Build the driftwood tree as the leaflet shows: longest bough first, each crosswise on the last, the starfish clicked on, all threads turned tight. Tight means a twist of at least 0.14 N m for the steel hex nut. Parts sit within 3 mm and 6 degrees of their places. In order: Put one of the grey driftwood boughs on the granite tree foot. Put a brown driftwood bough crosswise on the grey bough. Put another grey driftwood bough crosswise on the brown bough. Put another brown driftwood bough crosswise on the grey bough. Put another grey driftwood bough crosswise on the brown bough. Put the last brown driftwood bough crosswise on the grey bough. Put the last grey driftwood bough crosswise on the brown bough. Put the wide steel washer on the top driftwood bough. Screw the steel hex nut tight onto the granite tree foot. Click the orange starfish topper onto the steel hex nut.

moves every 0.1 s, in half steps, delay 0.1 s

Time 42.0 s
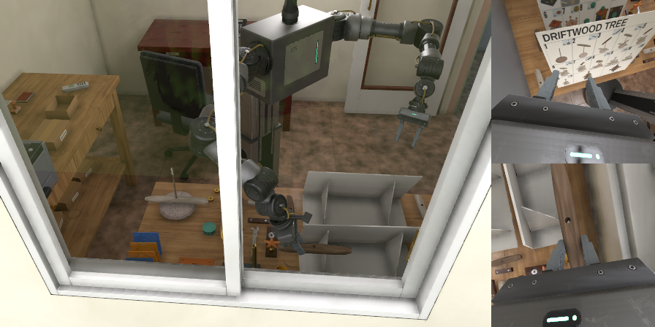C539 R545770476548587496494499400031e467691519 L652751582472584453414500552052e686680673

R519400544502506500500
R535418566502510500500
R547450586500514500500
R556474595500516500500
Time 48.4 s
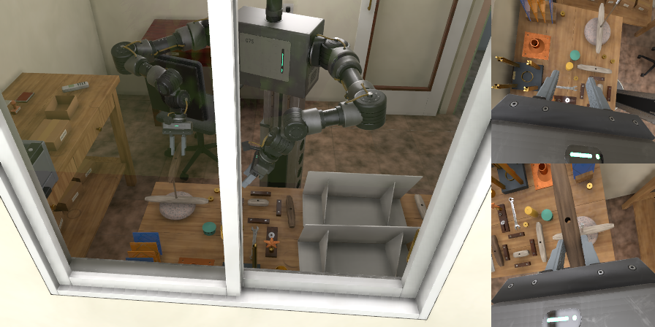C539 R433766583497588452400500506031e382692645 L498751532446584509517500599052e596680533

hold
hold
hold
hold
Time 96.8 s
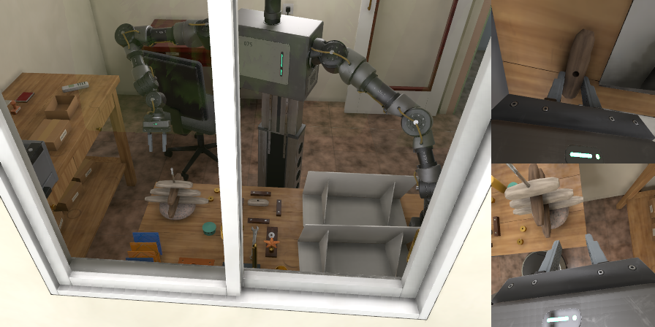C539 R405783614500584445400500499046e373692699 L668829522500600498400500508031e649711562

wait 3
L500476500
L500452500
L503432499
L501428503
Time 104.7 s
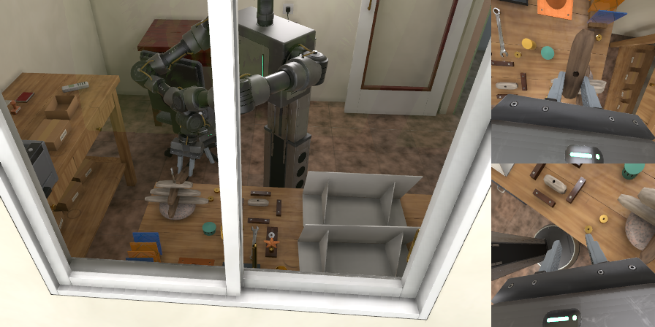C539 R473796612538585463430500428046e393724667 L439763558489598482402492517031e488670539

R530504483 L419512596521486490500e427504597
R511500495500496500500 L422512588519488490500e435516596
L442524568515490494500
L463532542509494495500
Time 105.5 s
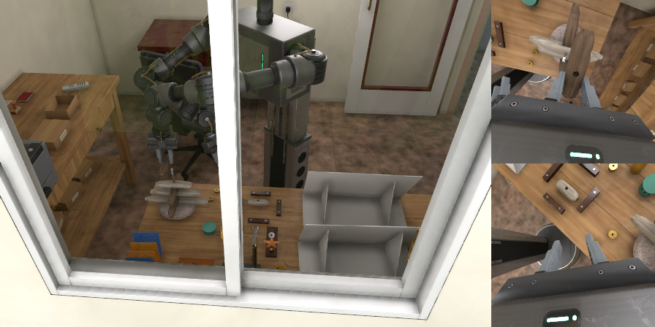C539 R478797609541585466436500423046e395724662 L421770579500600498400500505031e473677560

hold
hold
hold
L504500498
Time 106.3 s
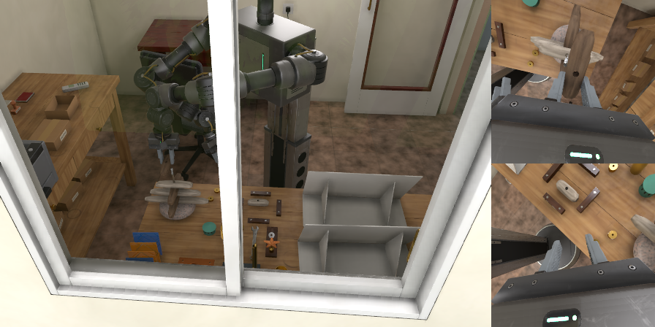C539 R478797609541585466436500423046e395724662 L422770579500600498400500505031e474677558

L512504499
L512504499
L510502499
L510504499
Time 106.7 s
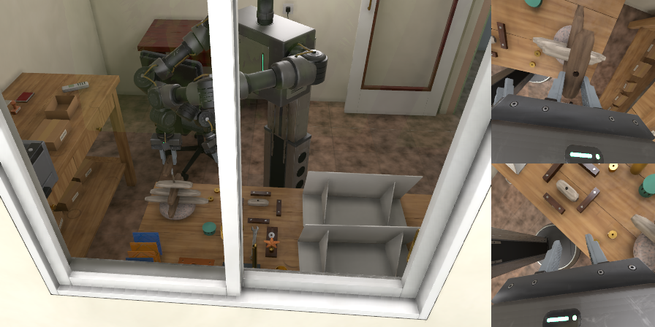C539 R478797609541585466436500423046e395724662 L424771579500600498400500505031e475677557

L510506501
L506508501
L502510500
L500512498
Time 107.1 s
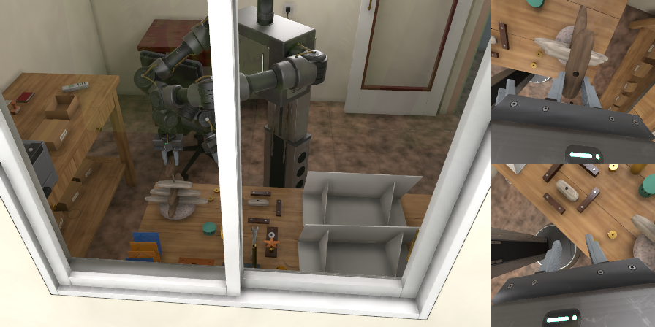C539 R478797609541585466436500423046e395724662 L426772579500600498400500505031e476678555

L502510500
L500508500
hold
hold
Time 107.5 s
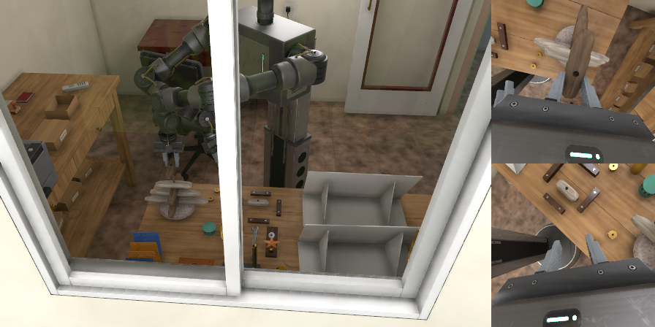C539 R478797609541585466436500423046e395724662 L426774579500600498400500505031e476679555

hold
L500526500
L500554500
L500572500
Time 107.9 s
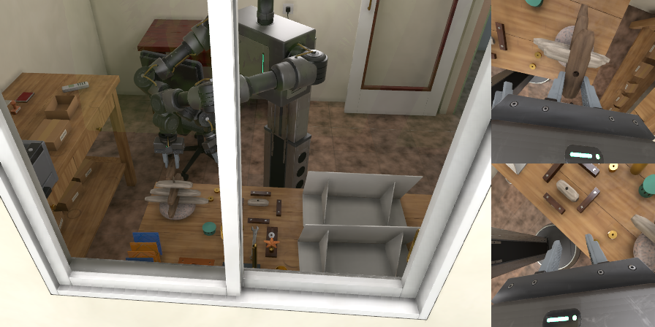C539 R478797609541585466436500423046e395724662 L426779579500600498400500505031e475683556

L498572502
L498556502
L500536500
L500516500
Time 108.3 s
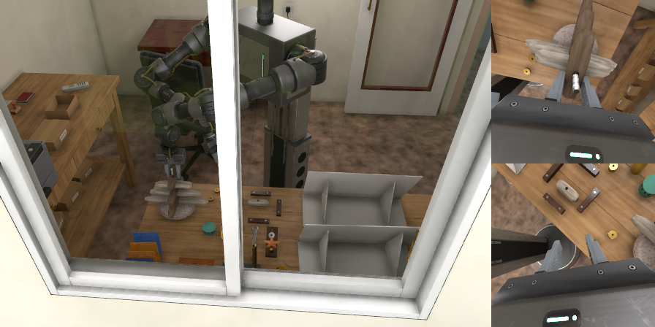C539 R478797609541585466436500423046e395724662 L426790579500600498400500504031e475691559

hold
hold
hold
L498500500500500500522
hold
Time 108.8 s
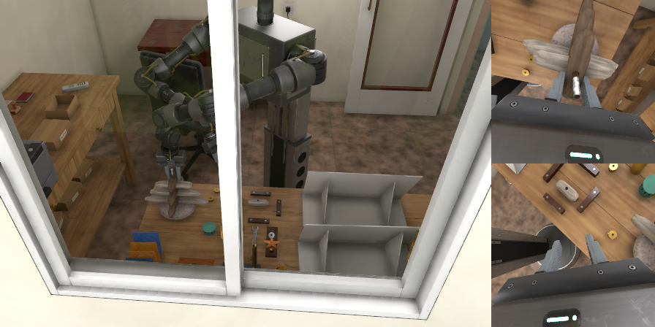C539 R478797609541585466436500423046e395724662 L426791579500600498400500505031e475691559

hold
hold
hold
hold
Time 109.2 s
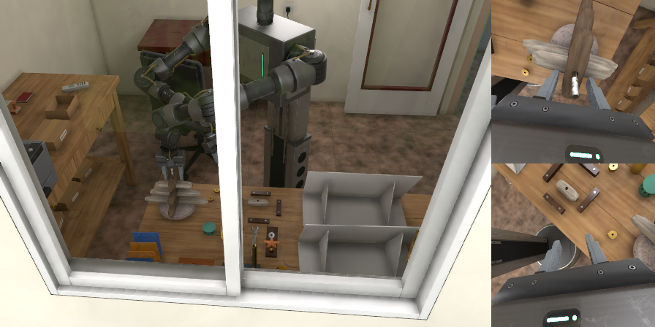C539 R478797609541585466436500423046e395724662 L426791579500600498400500505053e475691559

L502484500
L502458500
L500428500
L502404500e502424482
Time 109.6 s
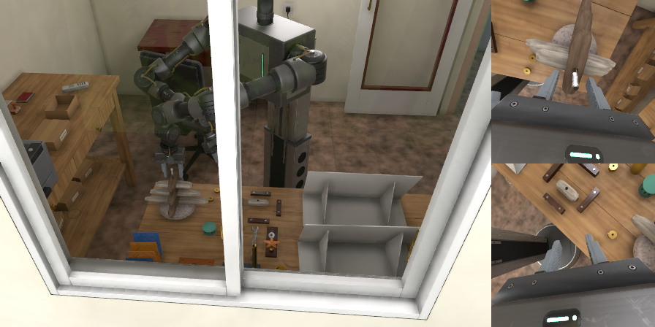C539 R478797609541585466436500423046e395724662 L426784579500600498400500505053e475687557

L515396492498500500500e513418473
L537406476492502499500
L561440456488502501497e536434450
L583474439484502500500e540442448
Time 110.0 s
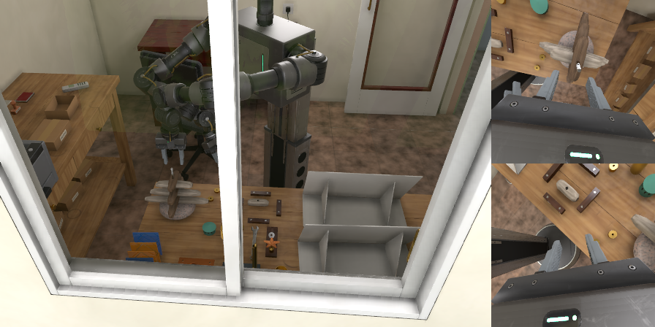C539 R478797609541585466436500423046e395725662 L432766575499600493400499506053e479671550

L596500430482500500500
L598508428480500500500
L598510428480502500500
L598512432478502500500
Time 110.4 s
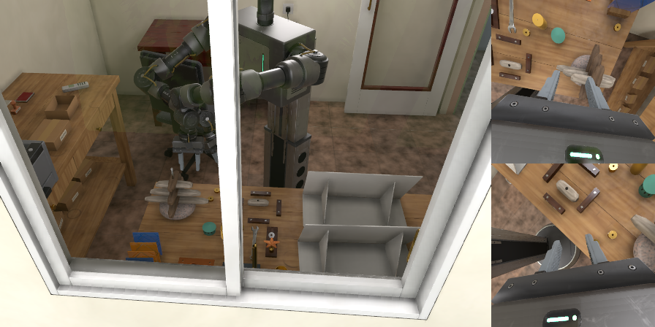C539 R478797609541585466436500423046e395724662 L451767561498598480400499506050e489666538

L598516434478502500496
L599522436478502500500e534506465
R509504493500496500500 L599530442482502500500e529514471
R525510477500488500500 L598538448484500500500
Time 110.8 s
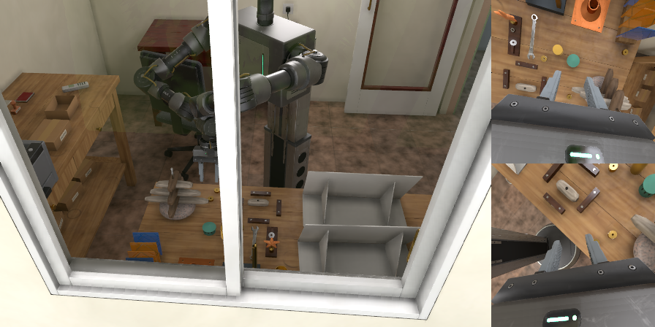C539 R478797609541585466436500423046e395725662 L468770549497595468400499508046e494667532

R545520459500478500500 L598546454492500499500
R561528442500468500500 L597554460502500498500
R570530433500464500500 L596562466508500499496
R570528433500462500500 L594570472510500499500
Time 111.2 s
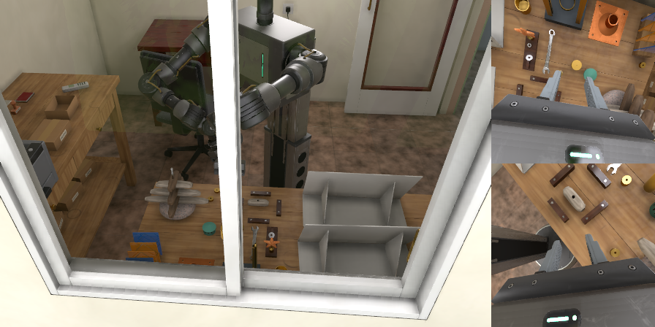C539 R487801600546585473450500413046e402726652 L487779541497594465400500508046e503674524

R565526443500462500497 L589574481510500499495e600576449
R556524450500462500500 L586576487510500499500e620590453
R554528452500462500500 L583578491510500499500e635596460
R554534448500462500500 L584578489510500501500e650594474
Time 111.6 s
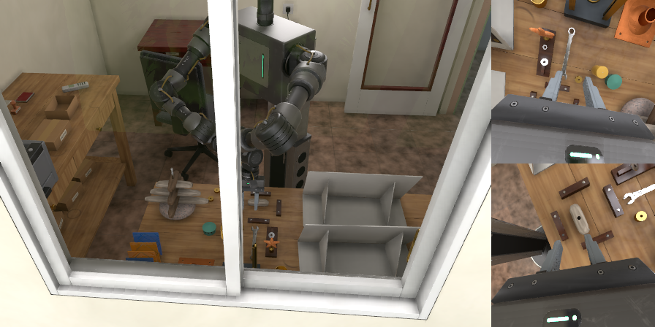C539 R499807589551585487475500403043e416726635 L505795537498596472400500508041e523688513

R549538453500468500500 L584582487510500501500e650582486
R533538469500482500500 L582582487508500501500e633564498
R513530487 L564576489506500501497
R500518498498498500500 L539564496504500500500
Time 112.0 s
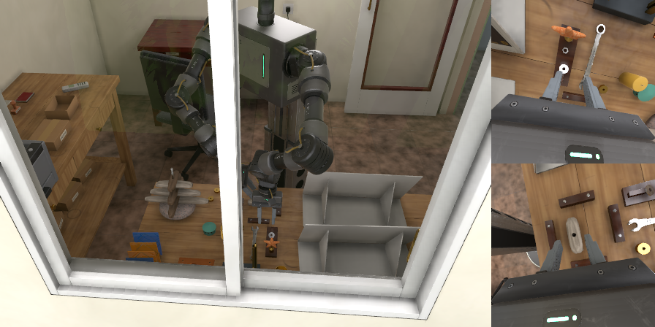C539 R508815580553585497493501400043e434727623 L523813534498598478400500508041e555707510

L514542500
L502520502502500500500
hold
L500500500
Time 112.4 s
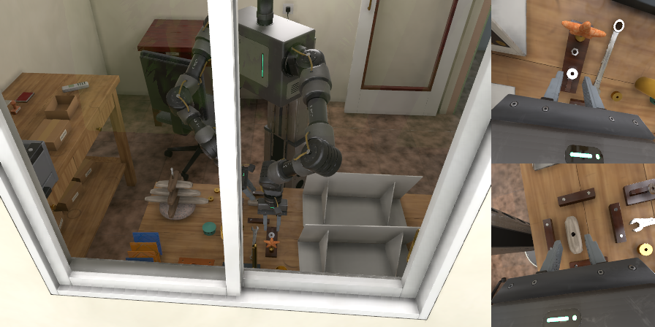C539 R508816581553585496494500400043e434727623 L524818534498598479400500508038e559710511

hold
hold
hold
hold
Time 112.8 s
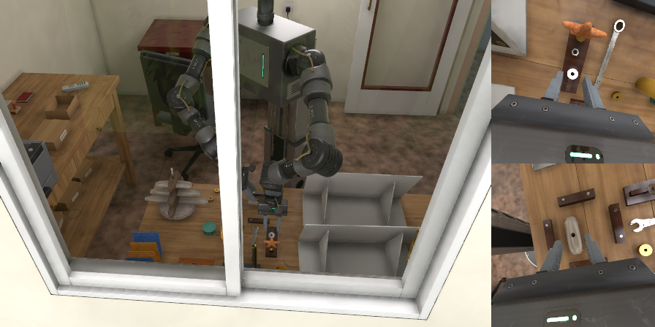C539 R508816581553585496494500400043e434727623 L524818534498598479400500508038e559710511

hold
hold
R502514502500504500500
R502528502500506500500
R502538504
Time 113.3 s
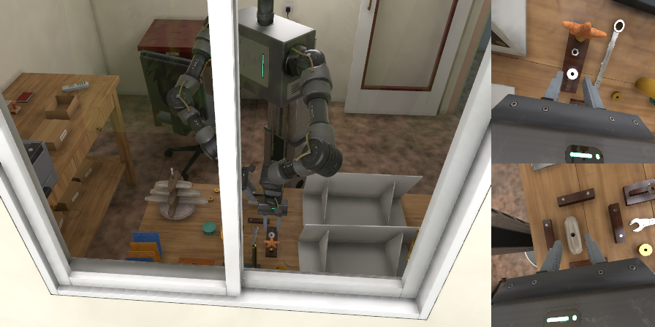C539 R508817580553585496493500400043e434728624 L525818534498598479400500508038e559710511

R502536500500502500497
R500534502500500500497
R500528500
R500516500
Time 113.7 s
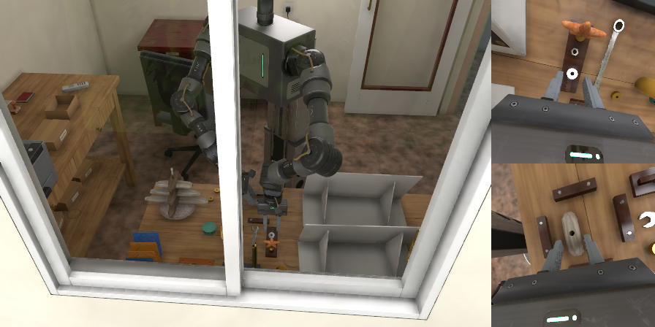C539 R508824581553585495491500400040e438732625 L524818534498598479400500508038e559710511

hold
hold
R500500500500500502460
hold
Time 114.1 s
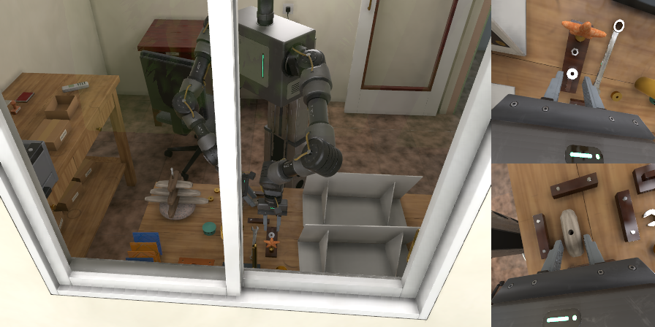C539 R508826581553585495491500400033e439733625 L524818534498598479400500508038e559710511

hold
hold
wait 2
R496476502
R490450501
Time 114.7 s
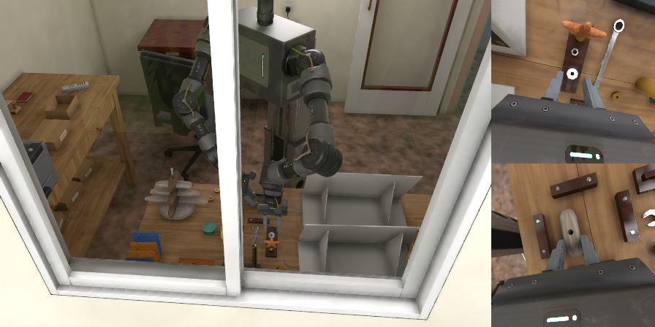C539 R508826581553585495491500400030e439733625 L524818534498598479400500508038e559710511

R474426499
R458416499
R440408499
R430404500
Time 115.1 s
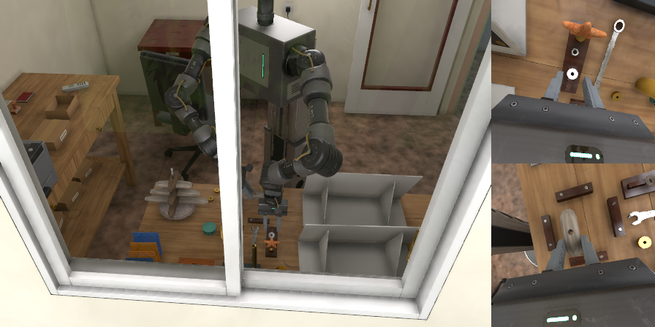C539 R504814581552585495491500400030e430725625 L524818534498598479400500508038e559710511

R426404500
R426404500
R426406500
R422404500502498498500
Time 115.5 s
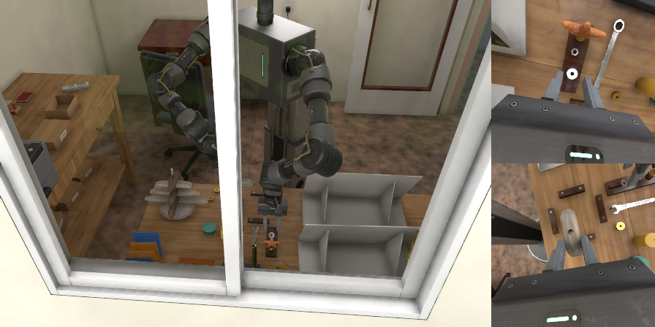C539 R488792581552585495491499400030e412708628 L524818534498598479400500508038e559710511

R418410499
R412414498
R407422500500498500500
R401430499
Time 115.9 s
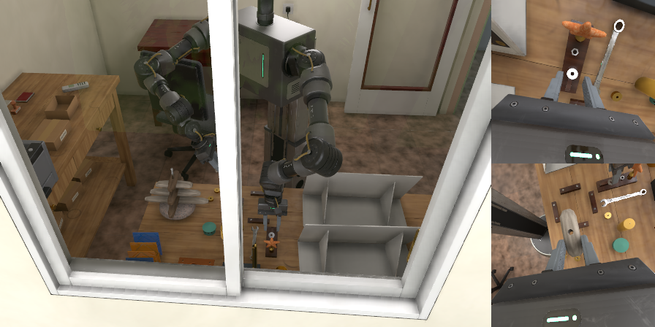C539 R471775581553585496491500400030e401694634 L524818534498598479400500508038e559710511

R394442498
R387454500
R383472499
R379486499500498500500
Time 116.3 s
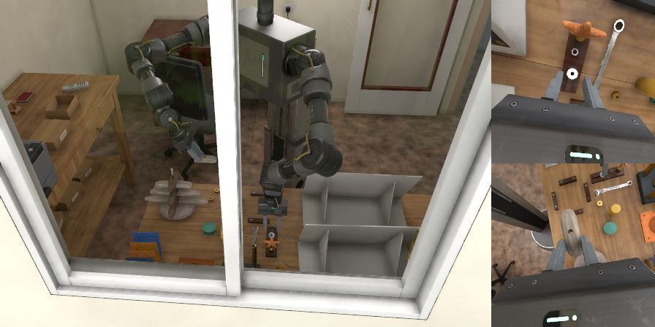C539 R453765581553585496492500400030e395686640 L524818534498598479400500508038e559710511

R379498499
R385506500
R411518500
R444528500
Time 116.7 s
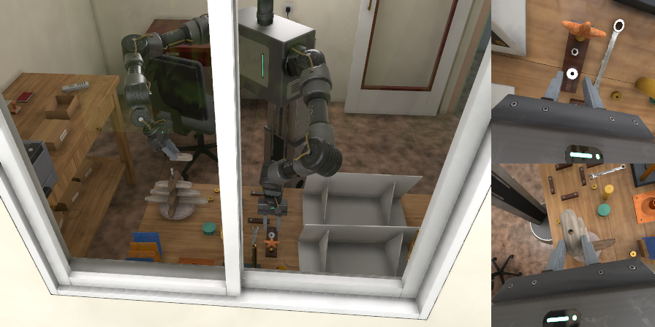C539 R426763581553585496493500400030e392681643 L524818534498598479400500508038e559710511

R476524499
R494512499
hold
hold
